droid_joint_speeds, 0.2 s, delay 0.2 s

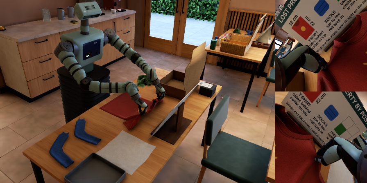R joints 60 23 -42 61 47 -73 62, 661 -120 89, 0 0 -100, 100 0 0, 0, tips 13 26 104, 17 37 104, 4 37 104. L joints 59 22 -42 61 46 -74 63, 659 120 88, -1 0 -100, -100 0 1, 0, tips 11 -31 103, 18 -38 104, 3 -38 105. Torso joints 253. Base. Camera 1304 -1161 968, -48 72 -50, 83 56 2

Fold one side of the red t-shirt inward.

[0.00, 0.07, 0.04, 0.23, -0.05, -0.13, 0.11, 1.00, 0.000, 0.000, 0.000, 0.000, 0.000, 0.000, 0.000, 0.000, 0.000, 0.01, 0.07, 0.06, 0.19, 0.02, -0.14, 0.08, 1.00, 0.000, 0.000, 0.000, 0.000, 0.000, 0.000, 0.000, 0.000, 0.000, 0.000, 0.000, 0.000, 0.00]
